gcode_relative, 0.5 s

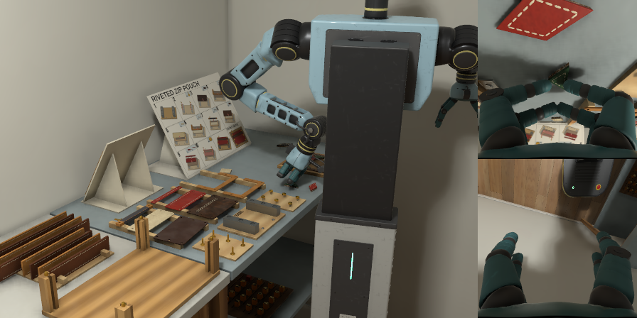R 304 -275 195, 0 0 -100, 0 100 0, 112, tips 19 -66 131, 19 66 131, -19 66 131, -19 -66 131. L 127 241 9, 10 43 -90, -98 22 0, 14, tips 19 15 109, 19 -15 109, -19 -7 108, -19 7 108. Base. Camera -1571 -73 739, 90 25 -35, 27 -96 0

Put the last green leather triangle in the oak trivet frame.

T2 G91 G1 X12.3 Y-7.1 Z21.8 A-0.1 B0.1 C6.7 S0.0
T2 M100 (thumb) 0.0 -1.0 -0.5
T2 M100 (index) 0.0 2.1 -0.1
T2 M100 (middle) 0.0 1.1 -0.8
T2 M100 (ring) 0.0 -1.1 -0.8
